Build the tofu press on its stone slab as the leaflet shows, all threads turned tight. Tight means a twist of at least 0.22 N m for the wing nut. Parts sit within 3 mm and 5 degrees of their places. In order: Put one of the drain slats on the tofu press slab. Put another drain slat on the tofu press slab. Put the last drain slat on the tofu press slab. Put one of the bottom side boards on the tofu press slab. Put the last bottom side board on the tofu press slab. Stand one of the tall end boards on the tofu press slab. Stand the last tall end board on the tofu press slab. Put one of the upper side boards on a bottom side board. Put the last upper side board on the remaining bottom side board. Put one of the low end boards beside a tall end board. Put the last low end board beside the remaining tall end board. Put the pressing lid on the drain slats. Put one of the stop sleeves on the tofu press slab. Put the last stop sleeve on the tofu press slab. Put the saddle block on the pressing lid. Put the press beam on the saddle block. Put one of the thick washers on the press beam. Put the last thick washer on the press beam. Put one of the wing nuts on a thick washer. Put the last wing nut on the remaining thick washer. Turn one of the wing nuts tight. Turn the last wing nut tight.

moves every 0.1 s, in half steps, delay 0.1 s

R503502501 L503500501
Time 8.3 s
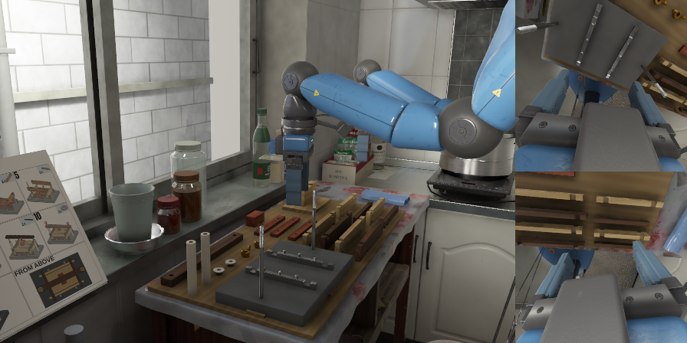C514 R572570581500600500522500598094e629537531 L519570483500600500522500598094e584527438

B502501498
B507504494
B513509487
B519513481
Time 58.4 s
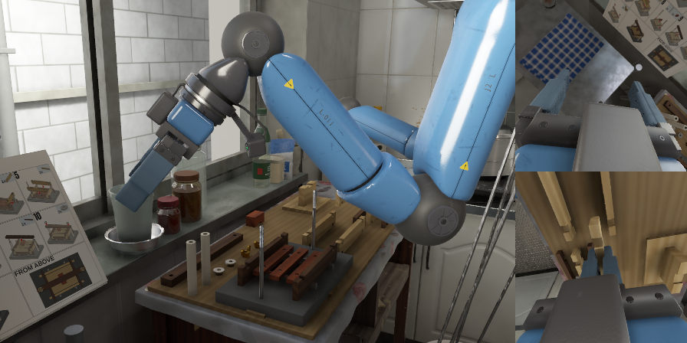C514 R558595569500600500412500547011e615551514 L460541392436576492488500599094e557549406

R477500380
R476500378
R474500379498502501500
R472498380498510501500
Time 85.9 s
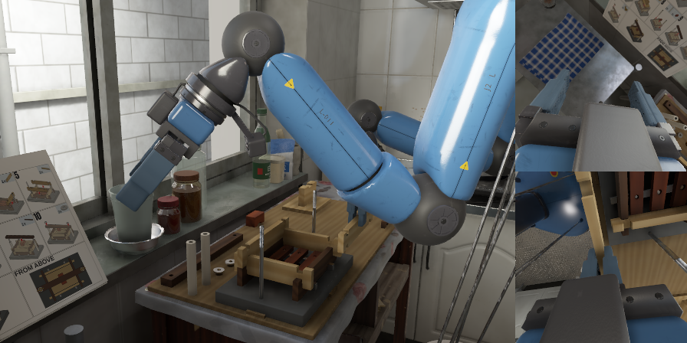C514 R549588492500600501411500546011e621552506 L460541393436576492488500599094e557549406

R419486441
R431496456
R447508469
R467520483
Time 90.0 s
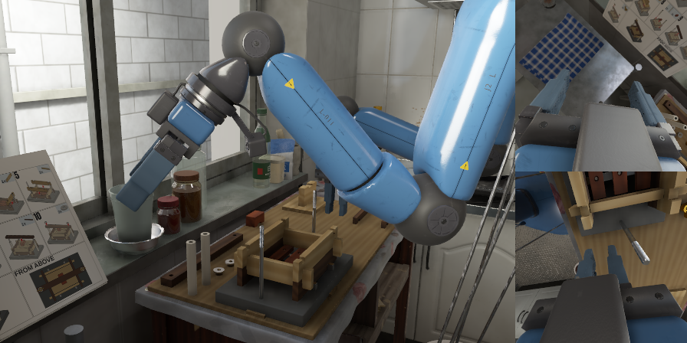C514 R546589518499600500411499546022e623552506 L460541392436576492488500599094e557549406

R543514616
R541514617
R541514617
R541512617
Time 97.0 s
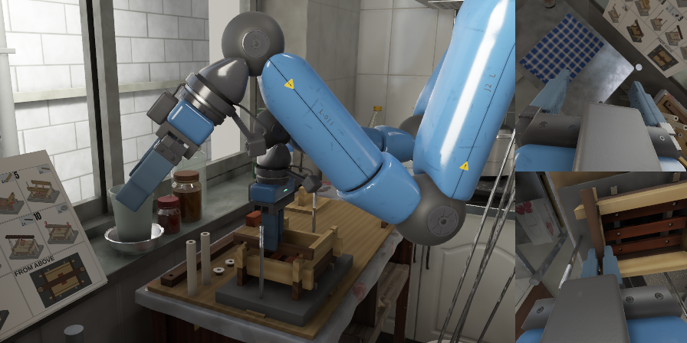C514 R506591466500600499546500589011e582541493 L460541392436576492488500599094e557549406

R499512503
R499512503
R499510503
R499510503
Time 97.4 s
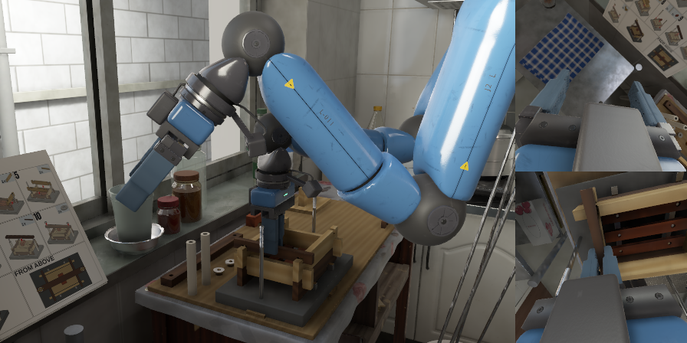C514 R507593466500600499546500589011e582541493 L460541392436576492488500599094e557549406

R499512503
R499514503
R499510503
R499506503
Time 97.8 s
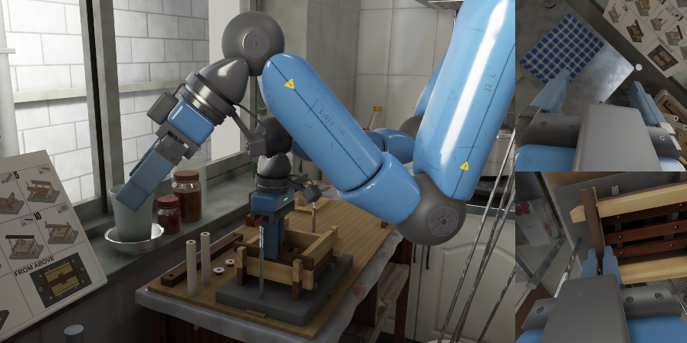C514 R506596466500600499546500589011e582541493 L460541392436576492488500599094e557549406

hold
hold
R499502503500500500510
R499502503500500500508
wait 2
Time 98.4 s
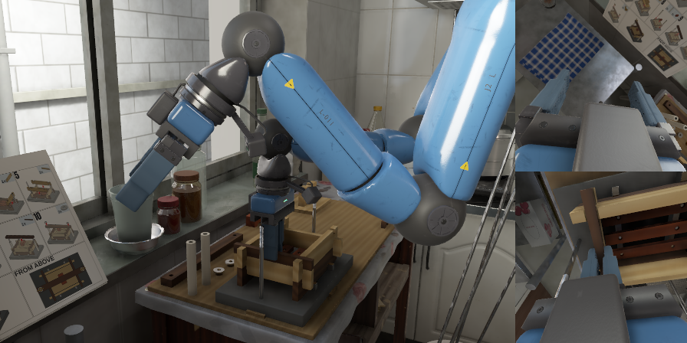C514 R506596466500600499546500589016e582541493 L460541392436576492488500599094e557549406

hold
hold
R499490503
R499470503
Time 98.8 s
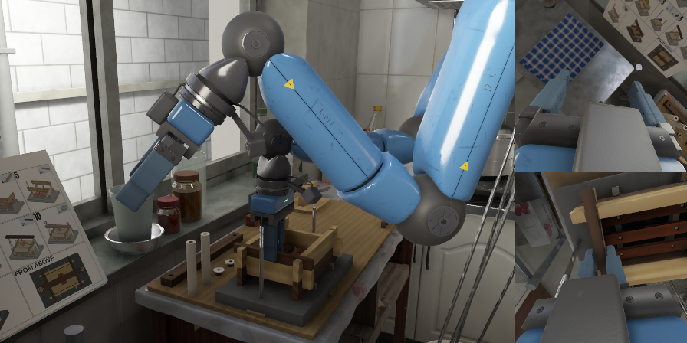C514 R506595466500600500546500589019e582541493 L460541392436576492488500599094e557549406

R503458512
R507458529
R514468557500500500503
R521480586
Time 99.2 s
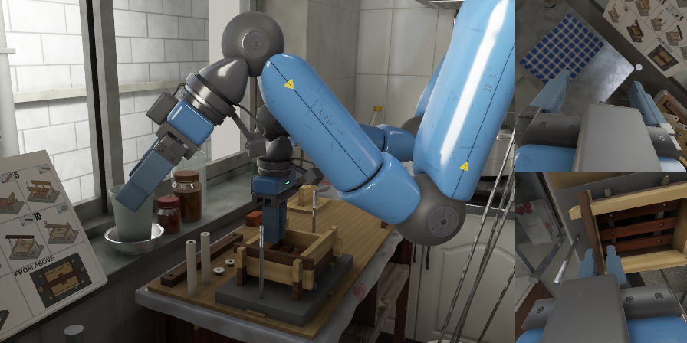C514 R508586472500600499546501589019e584542495 L460541392436576492488500599094e557549406

R527494608499500498500
R529502618
R531508619
R533510618
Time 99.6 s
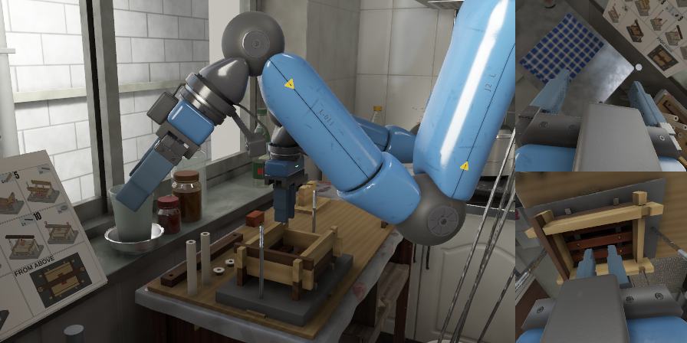C514 R515585496500600499546501589022e592546504 L460541392436576492488500599094e557549406

R539512616
R543514614
R550516611
R559520606
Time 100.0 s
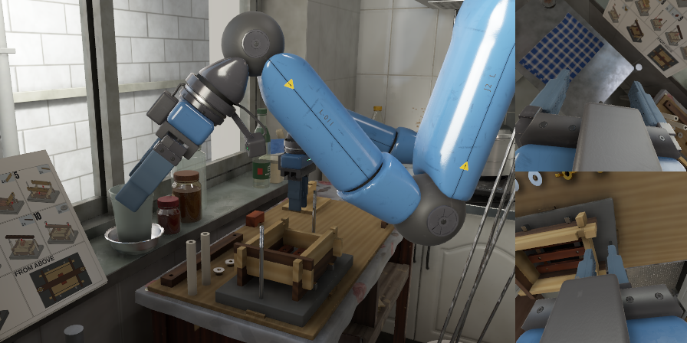C514 R525588521500600499546501589022e601549510 L460541392436576492488500599094e557549406

R569522600
R577524592500504500500
R582522588500520500500
R585520585502548499500
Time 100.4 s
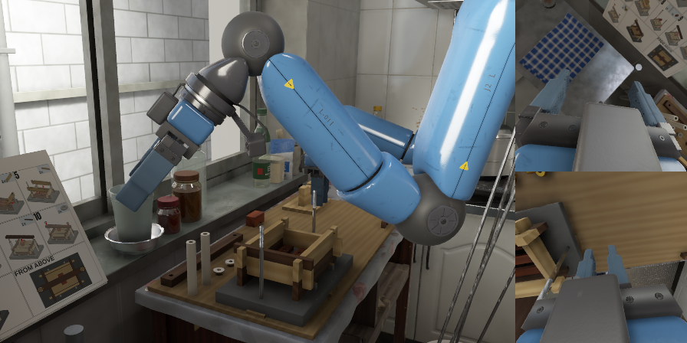C514 R542592541500600498552502585022e613551511 L460541392436576492488500599094e557549406

R587520584502568499500
R588520584502574499500
R588518584501574497500
R588516582501574497500
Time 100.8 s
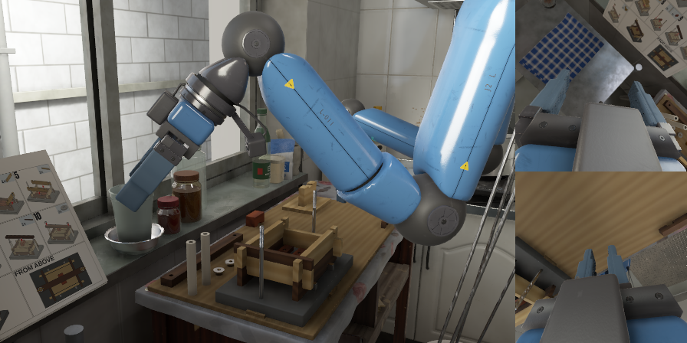C514 R562595558499600499588501548022e620552508 L460541392436576492488500599094e557549406

R590518581502574499500
R591520580502572499500
R590524581501572497500
R584528579501570497500
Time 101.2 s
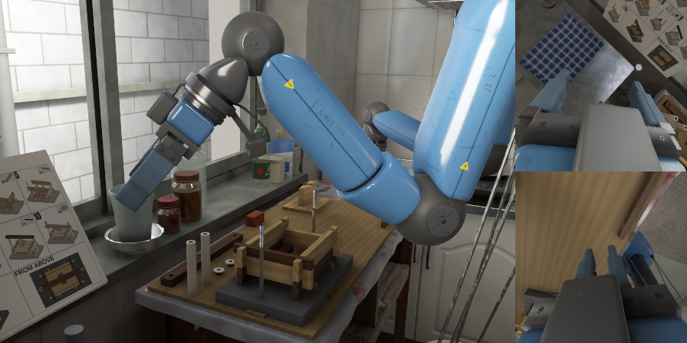C514 R582599575499600499600501495022e622552508 L460541392436576492488500599094e557549406

R574532570501562497500
R561538558501552497500
R540542542502538499500
R519544522502522499500
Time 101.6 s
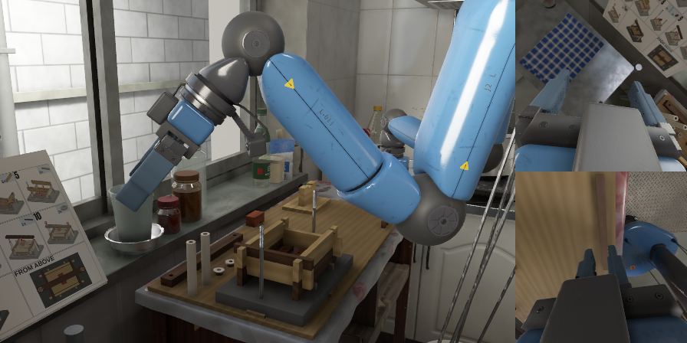C514 R596606586499600500591501458022e621552513 L460541392436576492488500599094e557549406

R506532510502510499500
R501516504
R499506503
hold
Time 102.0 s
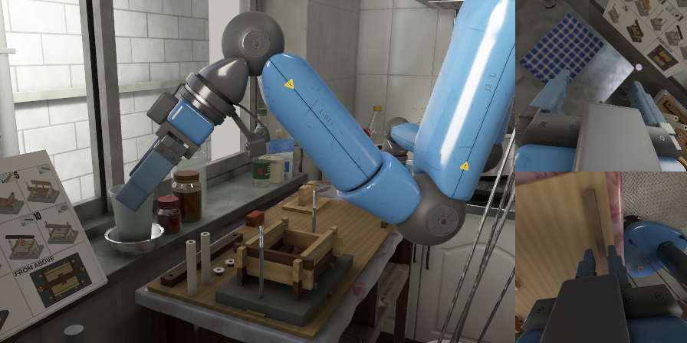C514 R597610587499600500589501454022e621552513 L460541392436576492488500599094e557549406

hold
hold
R500516504497500499500
R500528504
R499530503
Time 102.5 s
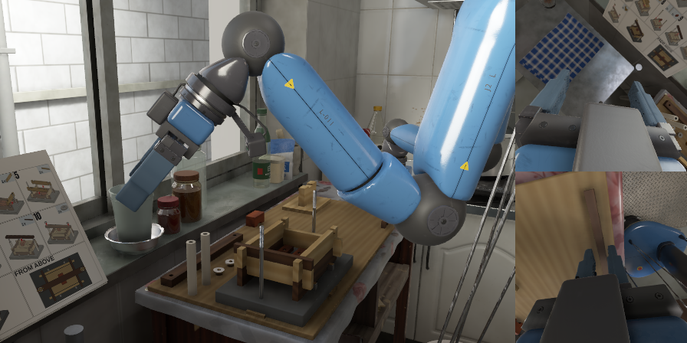C514 R597613588500600499589500454022e621552513 L460541392436576492488500599094e557549406

R499526503
R499520503
R499516503500500500478
hold
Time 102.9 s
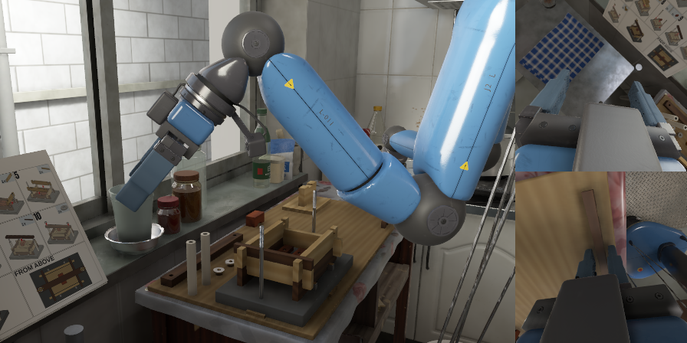C514 R597617587500600499589500454022e621552514 L460541392436576492488500599094e557549406

hold
hold
hold
hold
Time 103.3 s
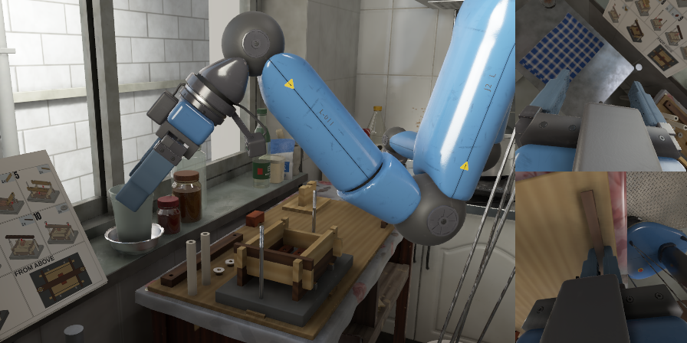C514 R597617588500600500589500454011e621552514 L460541392436576492488500599094e557549406

R499500503
R496484500
R487466494
R465456482
R440454468500496500500
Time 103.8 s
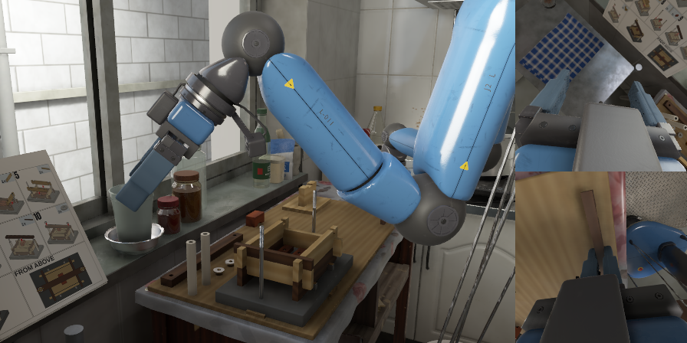C514 R595612586500600500589500454011e621552512 L460541392436576492488500599094e557549406

R420458454500480500500
R408466446498466501500
R403472443498460501500
R399476445498460501500
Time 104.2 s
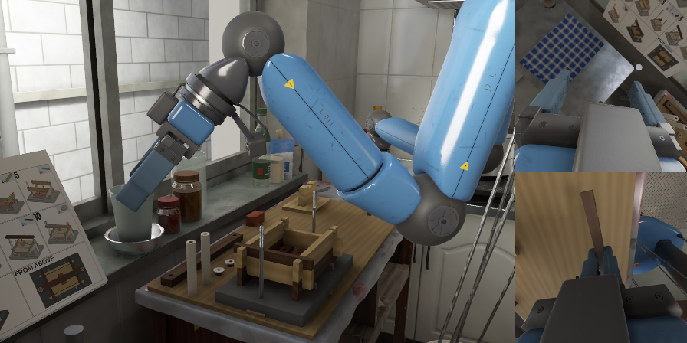C514 R577603575500600500595500470011e620552511 L460541392436576492488500599094e557549406

R398480443498460501500
R400482442498458501500
R399482440498458501500
R399482440498458501500
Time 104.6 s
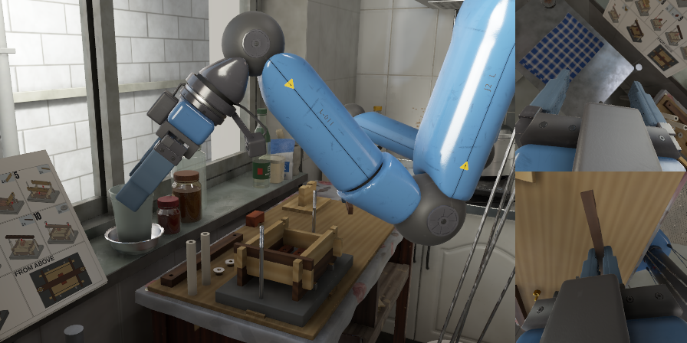C514 R555598563501600500600499500011e614551513 L460541392436576492488500599094e557549406

R399482440498458501500
R399480440499458503500
R401478438499458503500
R404478436498460501500
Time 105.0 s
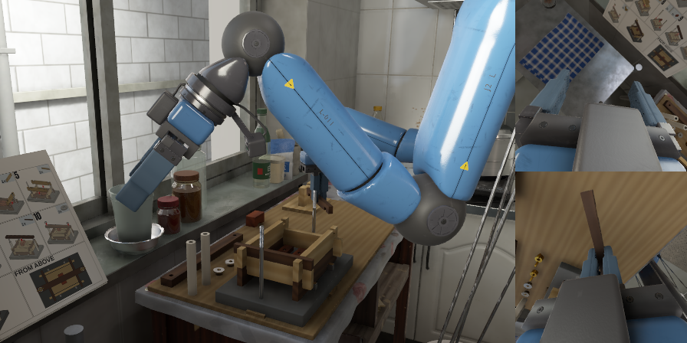C514 R533593549500600500595500531011e602549516 L460541392436576492488500599094e557549406

R407476433498460501500
R411474432498460501500
R429478427500462500500
R451482425500466500500
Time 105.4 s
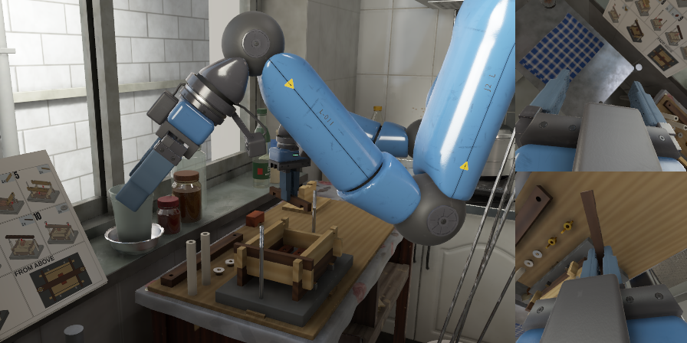C514 R514587534500600500581500558011e588544514 L460541392436576492488500599094e557549406

R486490426498470501500
R517498429498470501500
R547506432498468501500
R562512439498468501500
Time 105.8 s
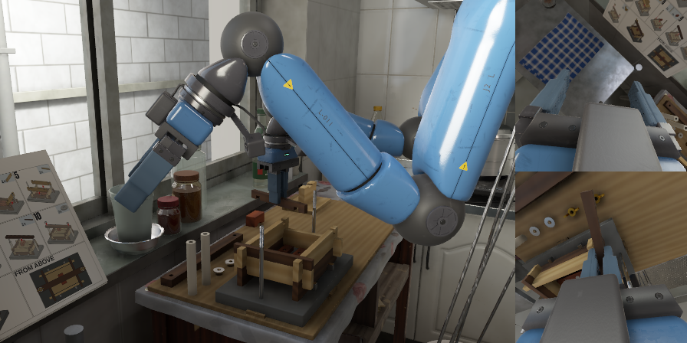C514 R513585517500600500565500576011e592546509 L460541392436576492488500599094e557549406

R562514450500472500500
R549514461500478500500
R531518475499486498500
R515520488499492498500
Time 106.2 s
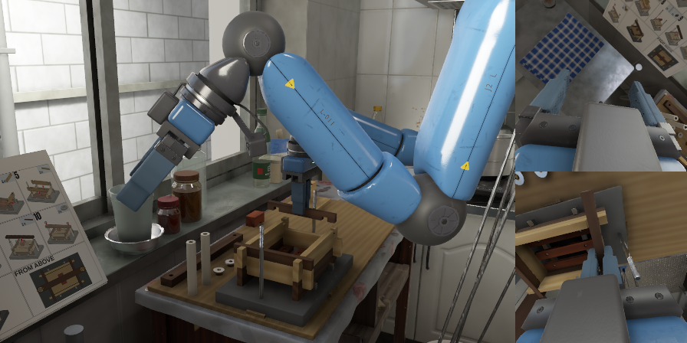C514 R525588506499600500549500587011e603550506 L461541392436576492488500599094e557549406

R506514498
hold
hold
hold
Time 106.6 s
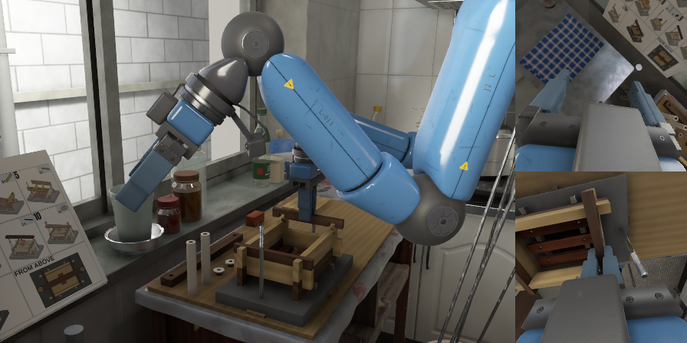C514 R526590505500600500547500588011e604550506 L460541392436576492488500599094e557549406

R499504503498500501500
R497508503
R497512503498498501500
R497512503
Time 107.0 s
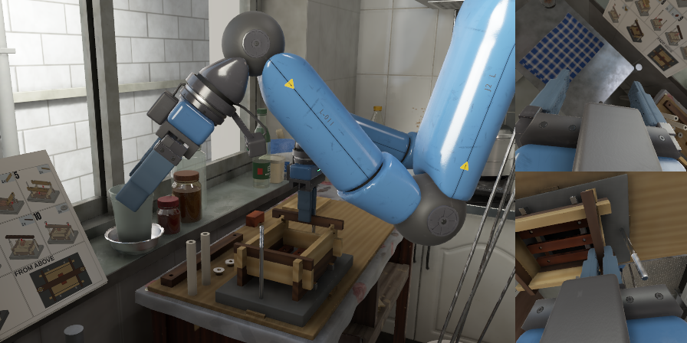C514 R526591505499600499546501589011e604550506 L460541392436576492488500599094e557549406

R499512503
R499512503
R499512503
R499512503
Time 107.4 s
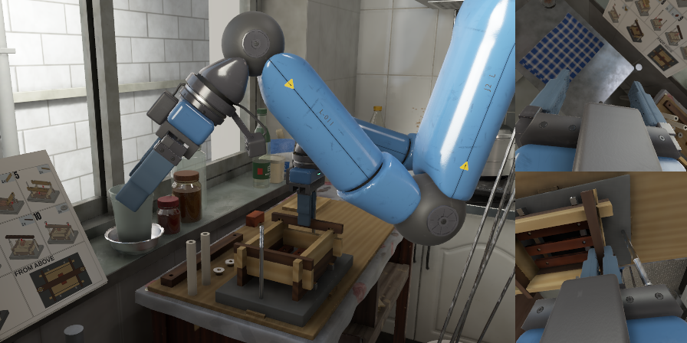C514 R526593505499600499546501589011e605550506 L460541392436576492488500599094e557549406

R499512503
R499510503
R501512502
R501516502
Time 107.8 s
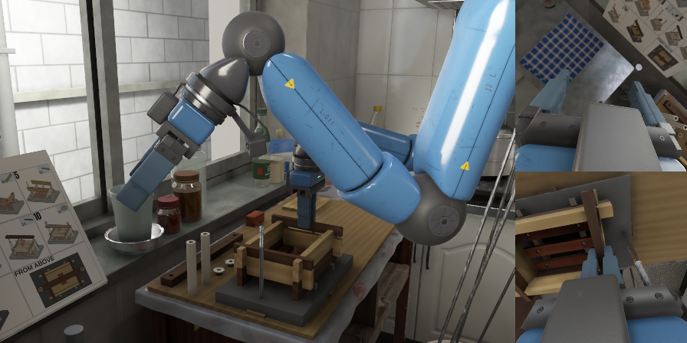C514 R526594505498600500546501589011e605550506 L461541392436576492488500599094e557549406

R499516503
R497508503499500498500
hold
R499504503
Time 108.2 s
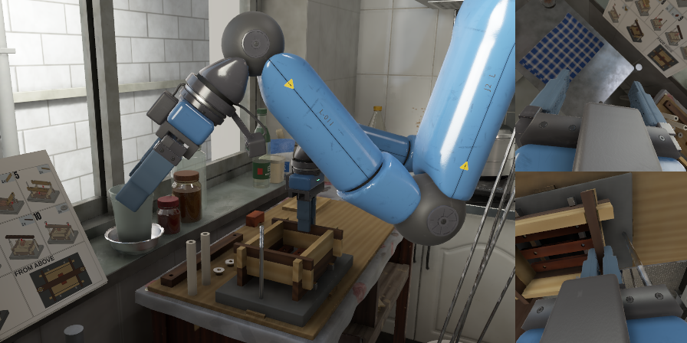C514 R526596505500600499546501589011e605550506 L460541392436576492488500599094e557549406

hold
R499502503500500500500
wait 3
R499502503500500500510
R499502503500500500508
hold
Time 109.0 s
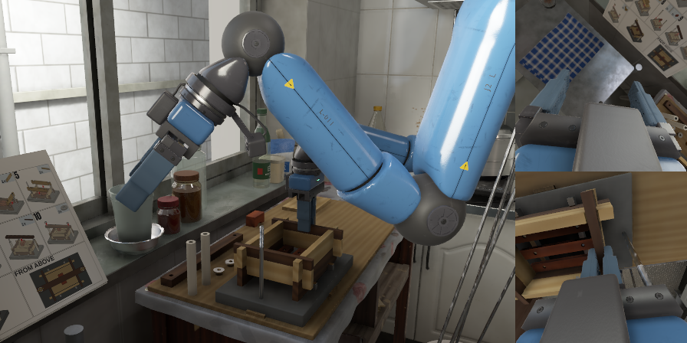C514 R526596504500600499546500589011e605550506 L460541392436576492488500599094e557549406

hold
hold
hold
R499494503
R499474503
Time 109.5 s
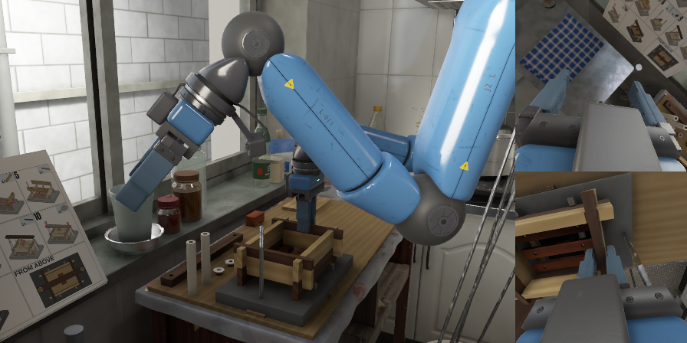C514 R526596504500600499546500589019e605550506 L460541392436576492488500599094e557549406

R491460506
R476460509498500501500
R463468521498500501513
R462482541
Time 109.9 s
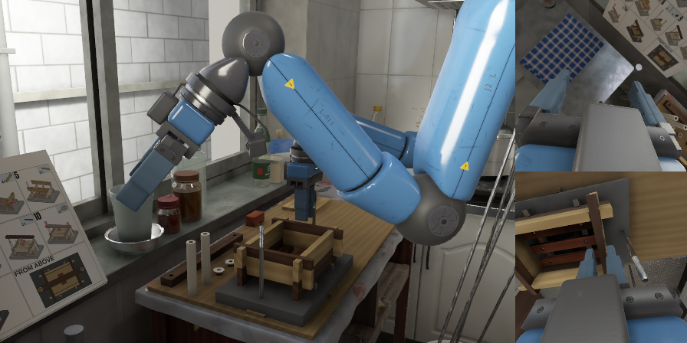C514 R523588506500600499546501589019e599549507 L460541392436576492488500599094e557549406

R472494565
R486500591
R499504612500492500500
R508508624500470500500
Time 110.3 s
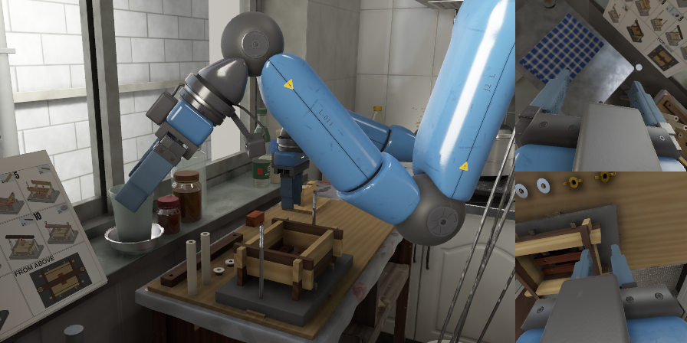C514 R518586521500600498545502589032e594547512 L460541392436576492488500599094e557549406

R513508626502450499500
R515508625503440501500
R517508626501436502500
R519508626500436500500
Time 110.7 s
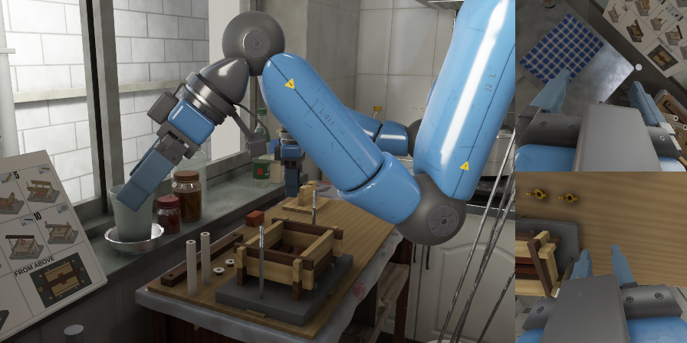C514 R522587548500600499509501600032e593545521 L460541392436576492488500599094e557549406

R519508626502436499500
R519508626503436501500
R523508624503436501500
R523506626502436499500
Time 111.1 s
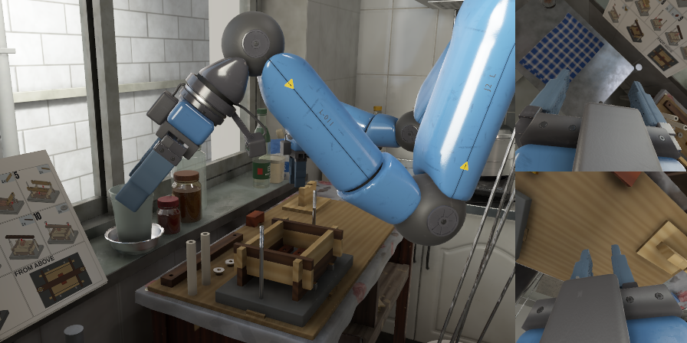C514 R527588575500600499462501592032e590541532 L460541392436576492488500599094e557549406

R523508624500436500500
R521512621501440502500
R520520610503444501500
R517526594502452499500
